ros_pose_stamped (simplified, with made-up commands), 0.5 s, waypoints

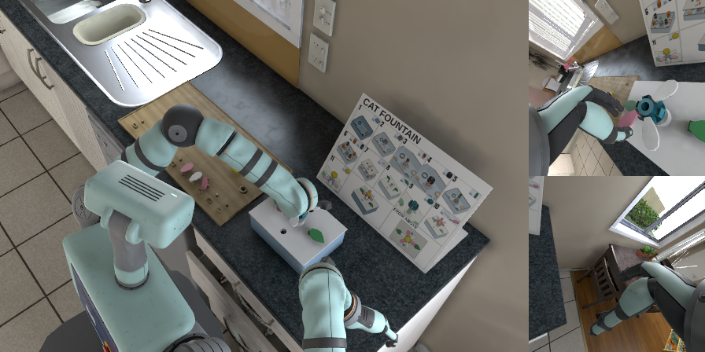R 365 -364 284, 0 0 -100, 64 -77 0, 81, tips 13 -10 103, 18 89 104, 3 90 105. L 467 25 163, -6 3 -100, -38 -92 -1, 29, tips 13 -19 104, 20 -60 106, 6 -60 105. Base. Camera 5 -535 1269, 35 48 -80, 81 -58 0
right_pose: {position: {x: 0.3654, y: -0.3635, z: 0.2839}, orientation: {x: -0.940, y: -0.341, z: 0.000, w: 0.001}}
right_gripper: {position: 0.0806}
right_thumb: {thumb_x: 0.0126, thumb_y: -0.0103, thumb_z: 0.1033}
right_index: {index_x: 0.0178, index_y: 0.0890, index_z: 0.1043}
right_middle: {middle_x: 0.0034, middle_y: 0.0896, middle_z: 0.1053}
left_pose: {position: {x: 0.4670, y: 0.0246, z: 0.1625}, orientation: {x: -0.980, y: 0.196, z: 0.030, w: 0.009}}
left_gripper: {position: 0.0288}
left_thumb: {thumb_x: 0.0132, thumb_y: -0.0185, thumb_z: 0.1043}
left_index: {index_x: 0.0201, index_y: -0.0599, index_z: 0.1058}
left_middle: {middle_x: 0.0056, middle_y: -0.0598, middle_z: 0.1055}
base: {forward: 0.0000, left: 0.0000, turn_left: 0.000}

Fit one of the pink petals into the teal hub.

right_pose: {position: {x: 0.3650, y: -0.3635, z: 0.2840}, orientation: {x: -0.940, y: -0.341, z: 0.000, w: 0.001}}
left_pose: {position: {x: 0.4672, y: 0.0258, z: 0.1713}, orientation: {x: -0.855, y: 0.519, z: 0.001, w: 0.000}}
left_gripper: {position: 0.0453}
left_thumb: {thumb_x: 0.0122, thumb_y: -0.0105, thumb_z: 0.1043}
left_index: {index_x: 0.0201, index_y: -0.0681, index_z: 0.1058}
left_middle: {middle_x: 0.0056, middle_y: -0.0681, middle_z: 0.1055}
base: {forward: 0.0000, left: 0.0001, turn_left: 0.000}
